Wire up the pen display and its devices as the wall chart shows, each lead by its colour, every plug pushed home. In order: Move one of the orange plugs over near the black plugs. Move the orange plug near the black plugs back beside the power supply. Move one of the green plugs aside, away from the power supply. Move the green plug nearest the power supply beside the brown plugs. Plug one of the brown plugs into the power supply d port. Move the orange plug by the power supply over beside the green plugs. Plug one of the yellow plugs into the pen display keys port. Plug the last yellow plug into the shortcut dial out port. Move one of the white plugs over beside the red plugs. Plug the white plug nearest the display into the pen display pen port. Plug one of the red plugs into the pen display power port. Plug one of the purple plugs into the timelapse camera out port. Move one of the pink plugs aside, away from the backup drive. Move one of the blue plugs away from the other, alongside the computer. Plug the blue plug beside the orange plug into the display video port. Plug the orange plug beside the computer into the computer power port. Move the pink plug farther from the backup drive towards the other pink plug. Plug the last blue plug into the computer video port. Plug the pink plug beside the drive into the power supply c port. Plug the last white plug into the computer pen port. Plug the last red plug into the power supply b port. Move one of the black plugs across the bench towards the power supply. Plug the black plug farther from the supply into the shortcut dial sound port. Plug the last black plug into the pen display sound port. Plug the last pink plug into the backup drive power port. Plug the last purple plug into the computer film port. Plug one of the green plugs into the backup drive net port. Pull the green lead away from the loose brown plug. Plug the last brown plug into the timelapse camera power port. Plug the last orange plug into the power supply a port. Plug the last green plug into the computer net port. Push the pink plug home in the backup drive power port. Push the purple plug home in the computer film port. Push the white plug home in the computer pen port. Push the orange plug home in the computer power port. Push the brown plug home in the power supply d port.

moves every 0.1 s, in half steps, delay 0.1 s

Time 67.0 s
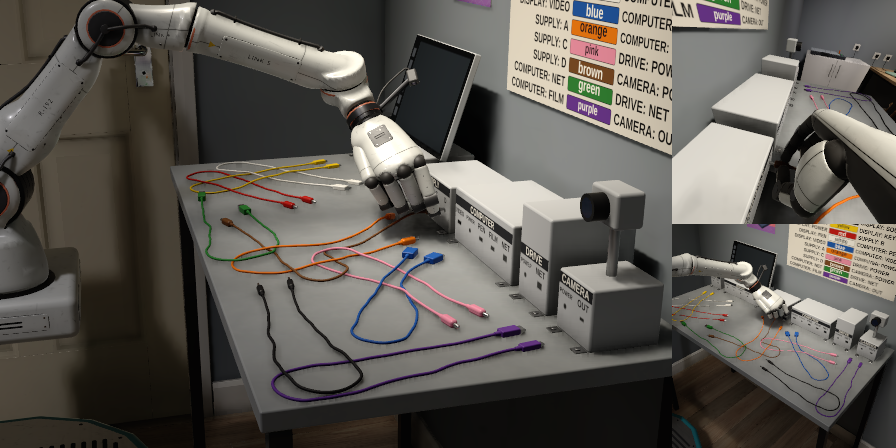C518 R539626641544590506515500401000t523552654i526579657m509564589r486562579l469560572e403546659

R501496502t502512495i502487493l501500501
Rt503514493i503485491
Rt503516492i503483490
Rt503519490i504481488
R504498503t504521489i505479487
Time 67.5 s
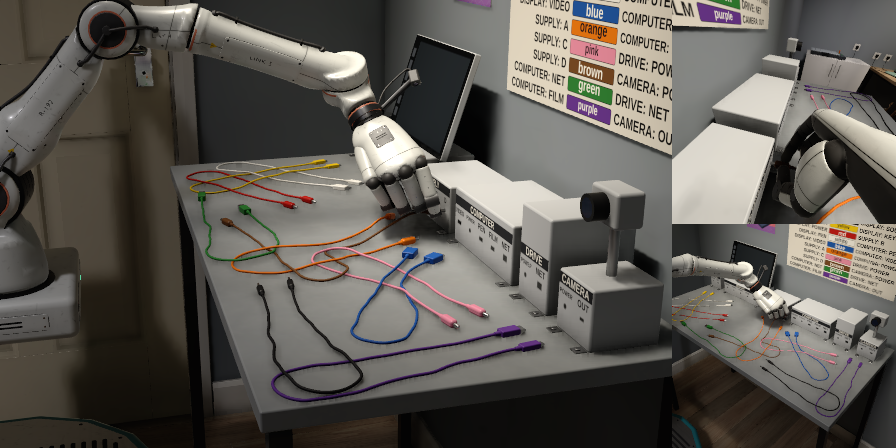C518 R540626642544590506515500401000t523552654i526579657m509564589r486562579l469560572e403546659

hold
R504496503
hold
hold
hold
R505498504
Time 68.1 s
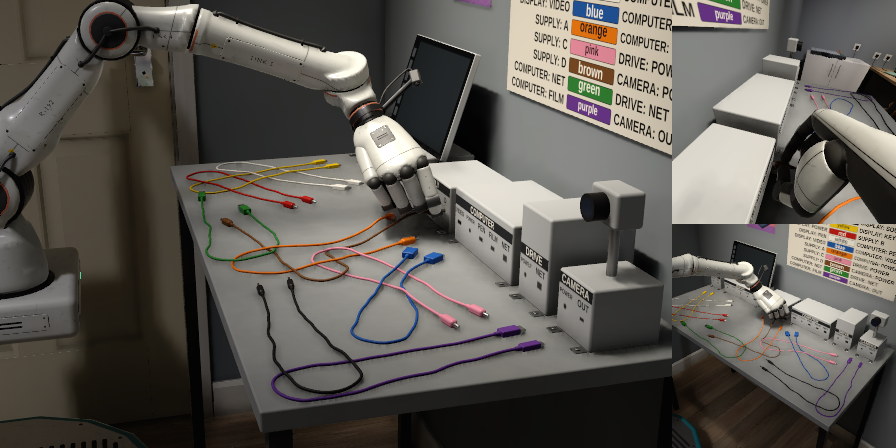C518 R540626642544590506514500401000t523552654i526579657m509564589r486562579l469560572e403547659

R508498507
R508498507
hold
hold
R508498507
R514500509
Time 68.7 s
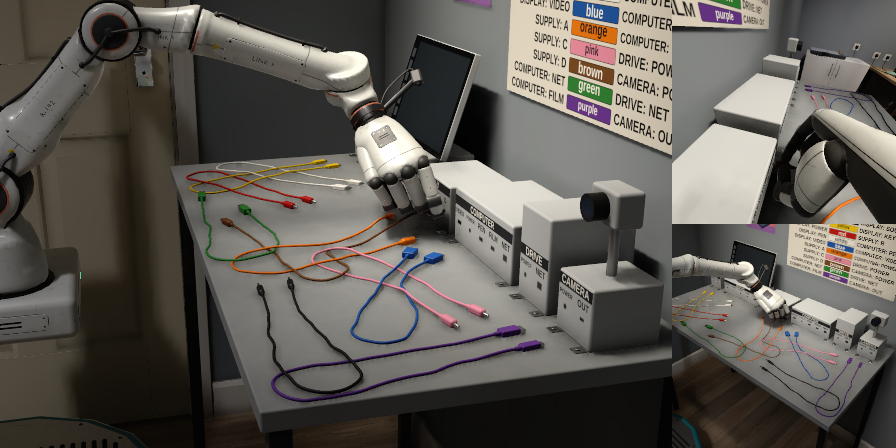C518 R541626642544590506514500401000t522552654i526580657m509564589r486562579l469560572e404547659

hold
hold
hold
R506498506
R508498507
hold
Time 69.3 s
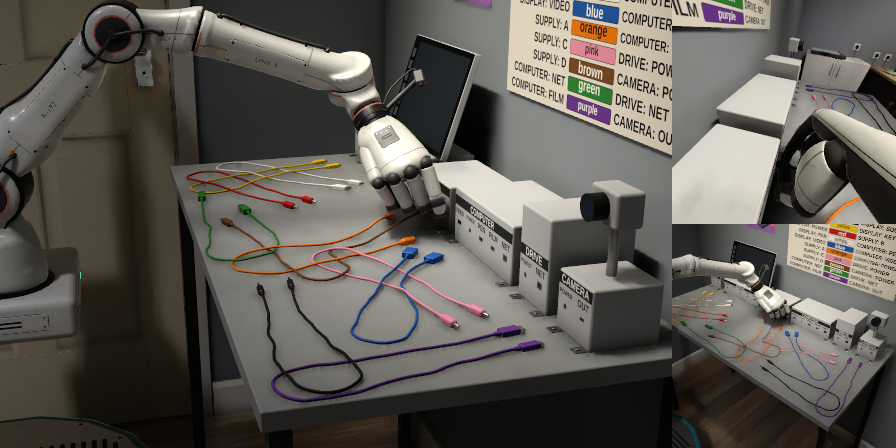C518 R542627642544590506514500401000t522553654i526580657m509564589r486562579l469560572e405548660

hold
R504498503t503511495i502489494
R499498498t501500500i500499500
Rt500499500i500501500
R500500500t500498500i500502500
Rt500498500i500502500
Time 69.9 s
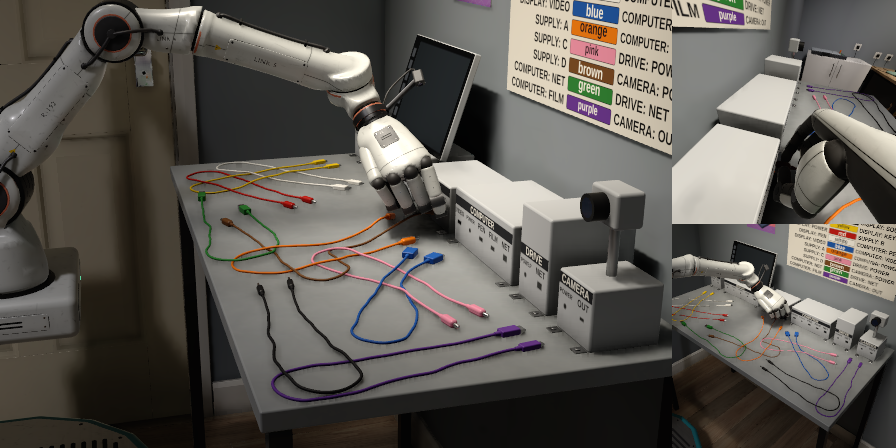C518 R542627642544590506515500401001t521551654i526581658m509564589r486562579l469560572e405548660

R497498499t500497500i500502500
Rt501495500i499506499m500498506r500497504l501497503
Rt502496500i499505499m500497510r500498504l500498504
Rt502499500m500497511r500497509l501497508
Rm499500509r500499506l500500505
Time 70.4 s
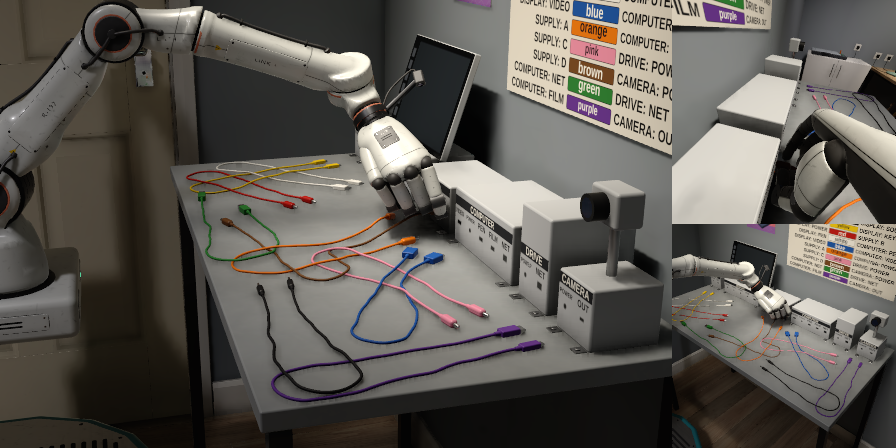C518 R542627642544590506515500401007t523546654i525588657m509561598r486559585l469557577e405548659

Rt501501501i500499500m500500503l501499503
Rm500500503r500500503l500500502
Rm500500503r500500503l501500502
Rr500500503l501500502
Rm500501502r500500503l501500502
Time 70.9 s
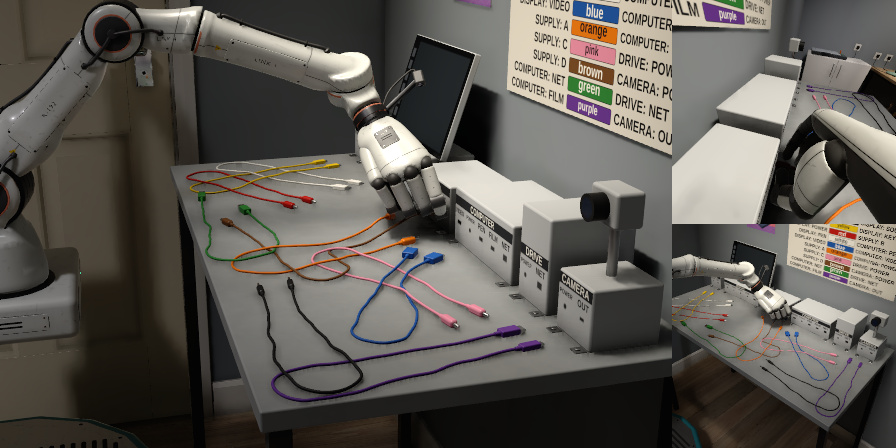C518 R542627642544590506515500401006t524547655i525587657m509561604r486558592l470556582e404548659

R493490499t500499500i500500499r500499502l500500502
R469462494l500499502
R444436485501498502500r500499501
R421438472500494504500
R413460461500486504500
R420476441502470504500
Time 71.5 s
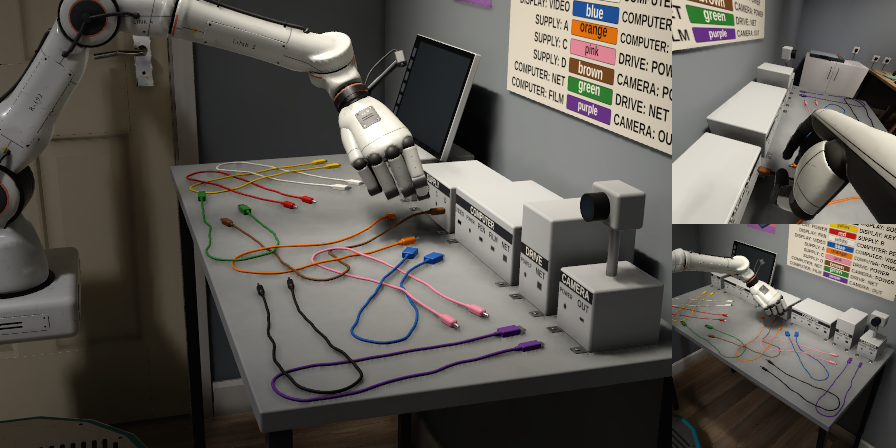C518 R529616638543590508518500402007t524546655i525587656m509562605r486557594l469555584e388537656

R433482427501456502500
R451488431501456502500
R461492439501462502500
R467492447501468502500
R479494466500480500500
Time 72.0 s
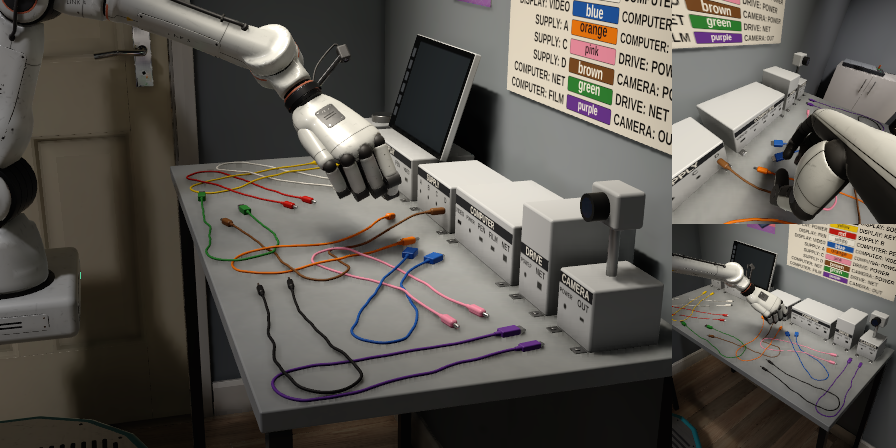C518 R514613622536591523552501415008t524546655i525587656m509562605r486557594l469555584e371530649

hold
hold
hold
hold
B498506500
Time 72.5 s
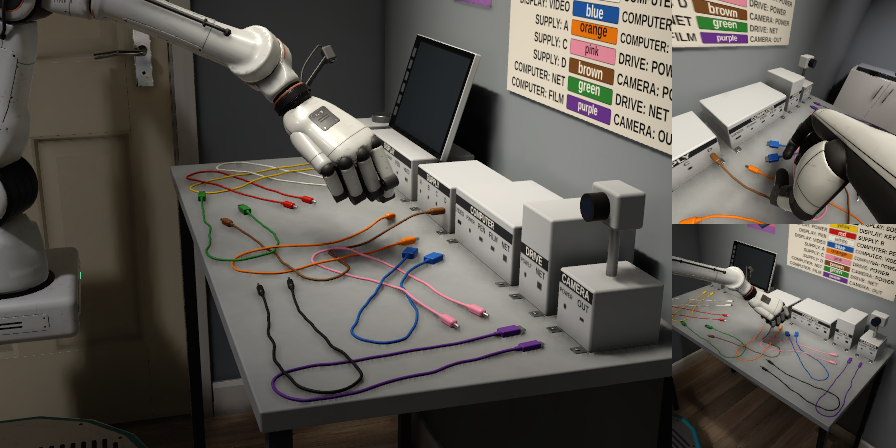C518 R513612619535591525557500418008t524546655i525587656m509562605r486557594l469555584e370530649

B494518500
B488531500
B484543501
B481551501
B480555500
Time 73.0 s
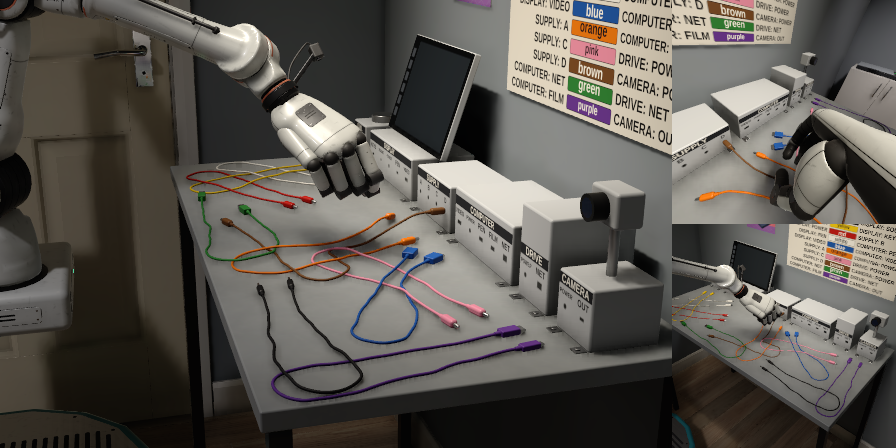C518 R504612633535590525557501418008t524546655i525587656m509562605r486557594l469555584e360530665

B480556500
B481553501
B483546501
R499498498 B486538500
B490526500
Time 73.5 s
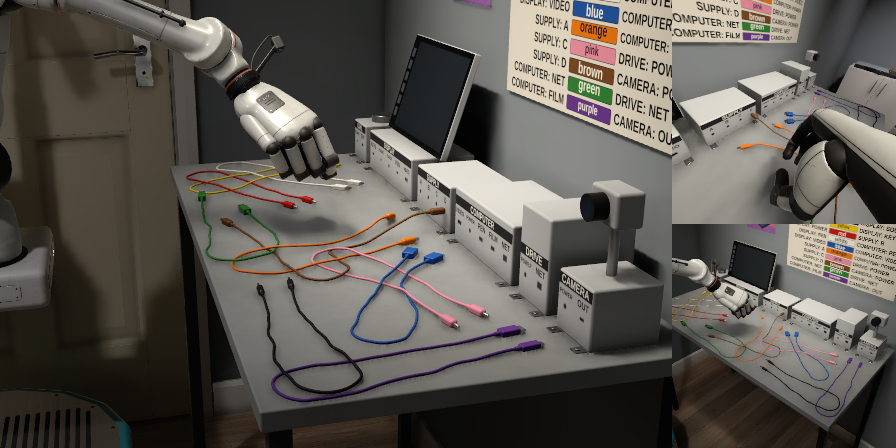C518 R487612658535591524557500418008t524546655i525587656m509562605r486557594l469555584e344530688

B495514500
hold
hold
hold
hold
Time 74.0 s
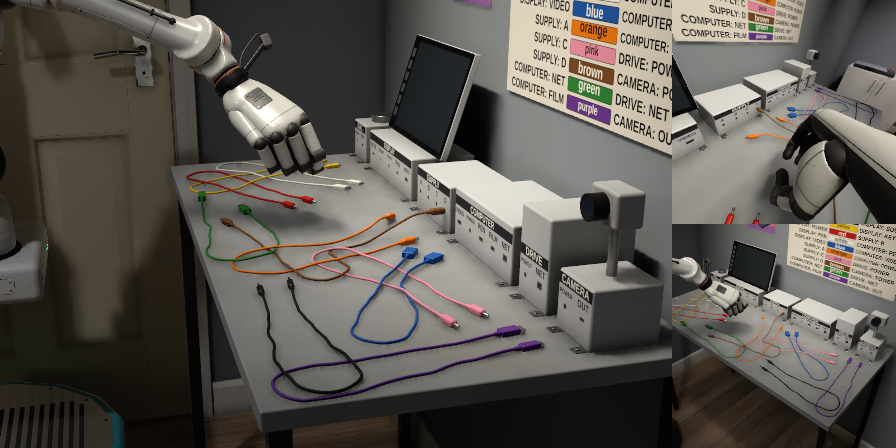C518 R485612662535591524557500418008t524546655i525587656m509562605r486557594l469555584e342530691

R537508489500484500500
R578518476500470500500
R595522469500464500500
R591514471501464497500
R587512471500466496500
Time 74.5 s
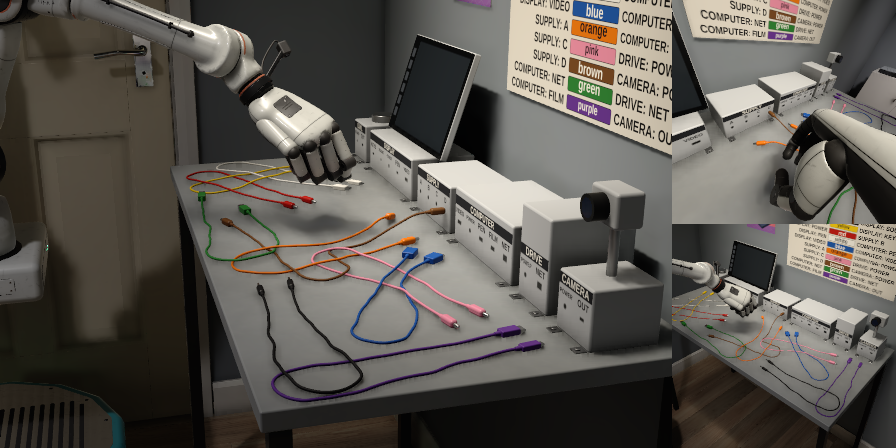C518 R500615658527591531573501432008t524546655i525587656m509562605r486557594l469555584e361538684

R580520475500470496500
R567526480500476496500
R546524484500484496500
R529514491502490495500
R514504497
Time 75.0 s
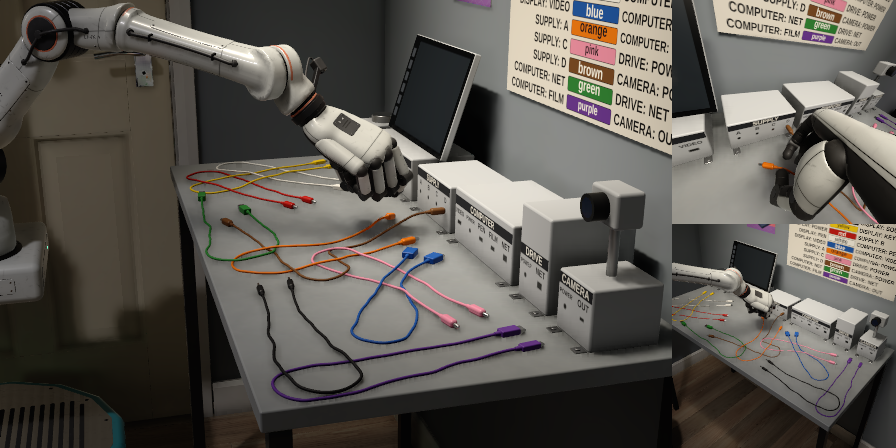C518 R518622653520591536587501451008t524546655i525587656m509562605r486557594l469555584e378552675

R504500498501500497500
hold
hold
R513524516500490500500
R525550530499482503500
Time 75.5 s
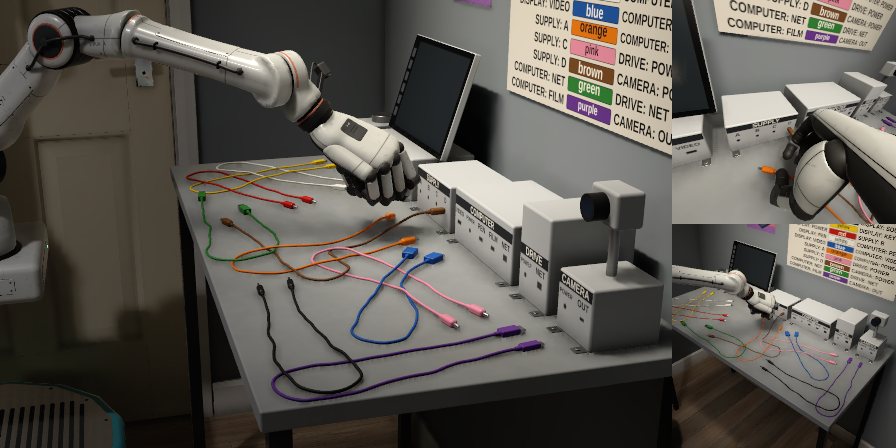C518 R519622653520591537588500452008t524546655i525587656m509562605r486557594l469555584e380554675

R521558527500484504500
R509542513
R500526504502498499500
R499520503
hold
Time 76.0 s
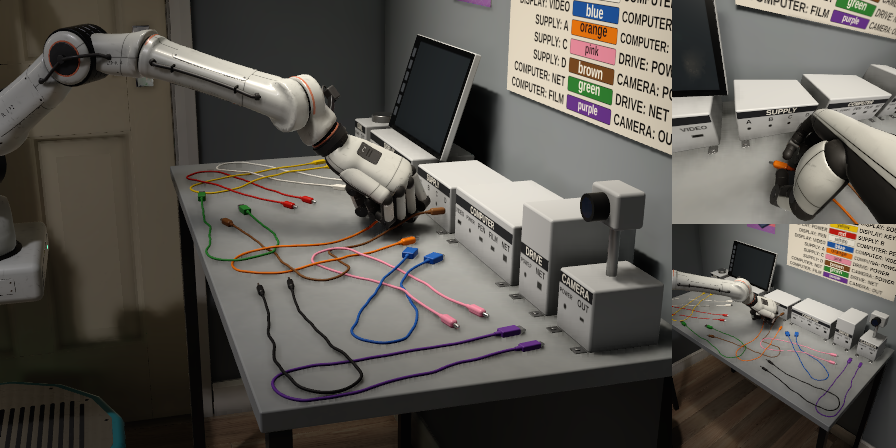C518 R523634658514591539592503461007t524546655i525587656m509562605r486557594l469555584e385560674

R498506501i500500501
hold
hold
Rt499505500i500496501
hold
R496506502t500504500i501495500
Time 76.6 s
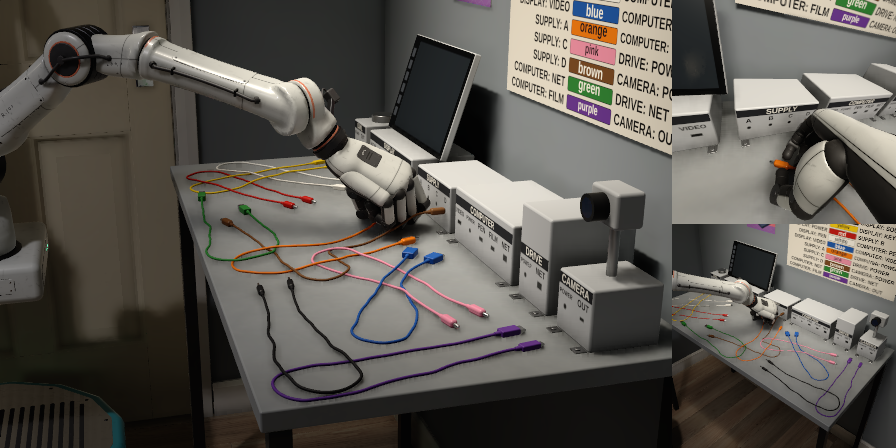C518 R523634658515591539592502461002t524549654i525584656m509562605r486557594l469555584e385560674

Rt500503500i500495500
hold
Rt500501499i500497499
Rt501510495i502489494m500500497r500501496l501501497
Rt502518491i503482490m500499495r500500496l501501496
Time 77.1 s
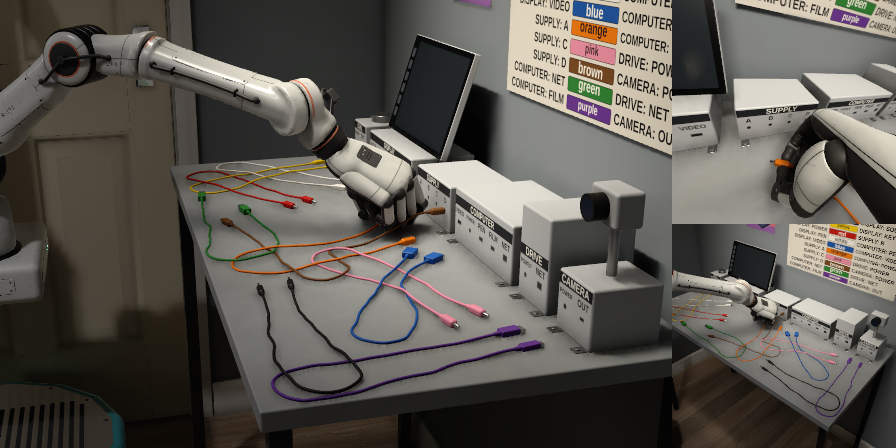C518 R523635658515591539592502461000t525551653i526580655m509562604r486557593l470555584e385560674

Rt503520491i504481490r500500496
Rm500500495r500500496l501501496
Rm500500495r500500496
Rr500501496l501501497
Rm500500496r500501496l500501497
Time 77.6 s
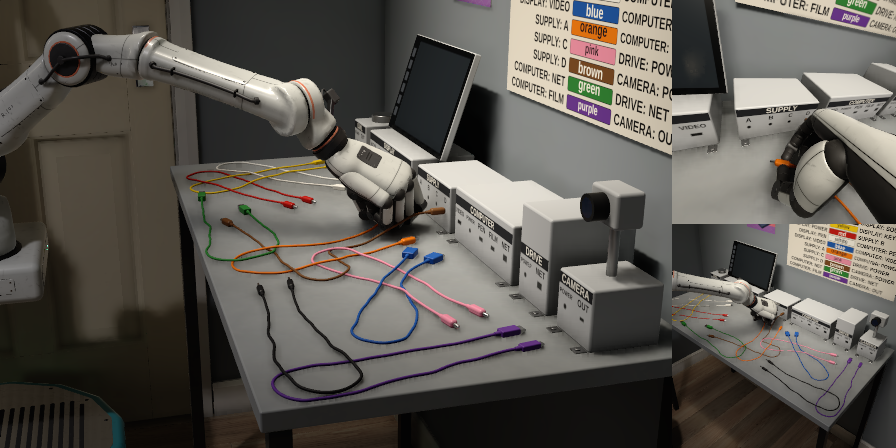C518 R523635658515591539592502461000t525552653i526579655m509561596r486558586l470557578e385560674

R491482505m500500496r499501496l500501497
R480444506
R462414509t503520490i504481489m500501497r499501496l500501497
R437416514500502500500
R423428517m500502498r500502498l500501498
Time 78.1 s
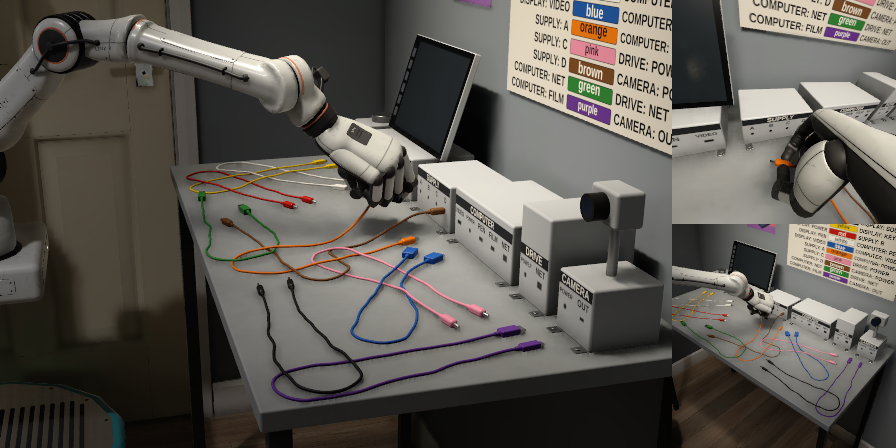C518 R515621660516591539592502460000t525553654i526579656m510562591r486559581l469559573e376550676

R419434514500498500500
R418436508501494502500m500502498r500502499
R417436502499490503500
R418436496500486504500
R419436494502482504500
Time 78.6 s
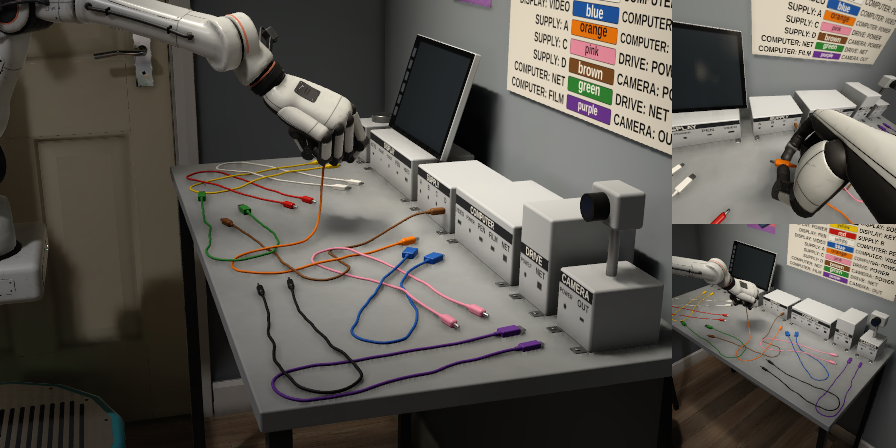C518 R493604661514591540594501465000t525553654i526579656m510564589r486561580l469560572e356536681

R419438489502480504500
R418436487501478502500
R415444489501478502500
R408458493502476504500
R404480499500474504500
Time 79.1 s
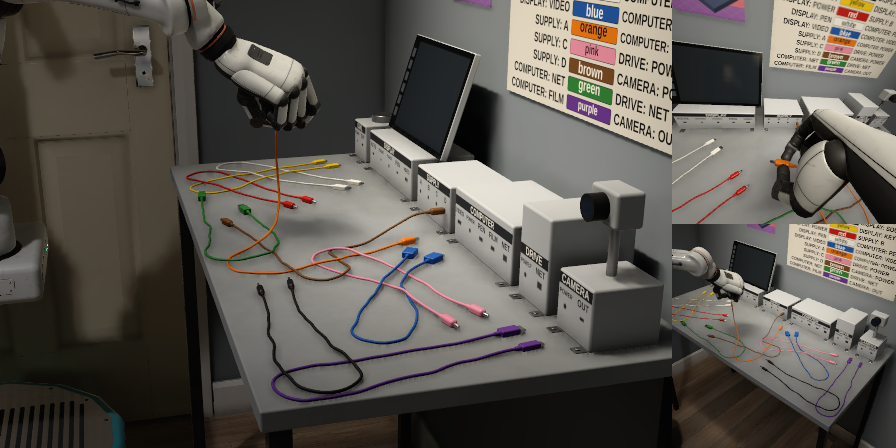C518 R470590658507591542598500482000t525553654i526579656m510564589r486561580l469560572e343531683

R404502504500474504500
R407518509502474504500
R406530512502476504500
R415542519502480504500
R427558528502484504500
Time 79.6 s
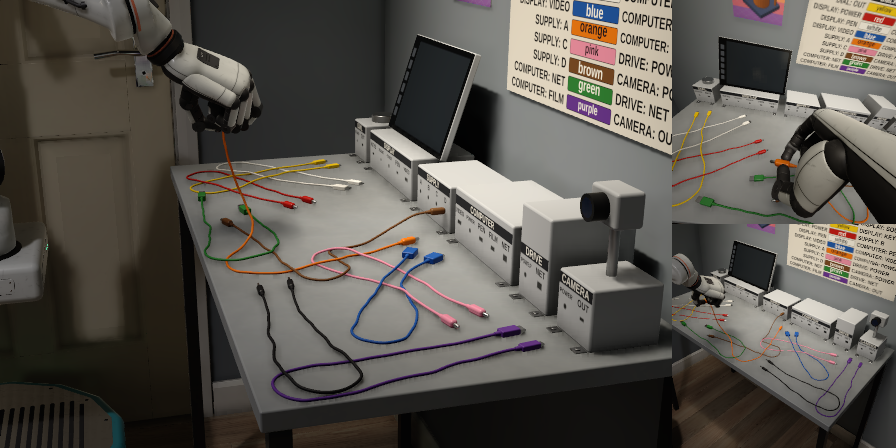C518 R445596661498591542600500503000t525553654i526579656m510564589r486561580l469560572e330528688

R447570537
R465580544500498504500
R480584552499508503500t503518491i504483490
R493580554500520500500t502514493i503486493r500501499
R500568555500528500500t502517492i503484491
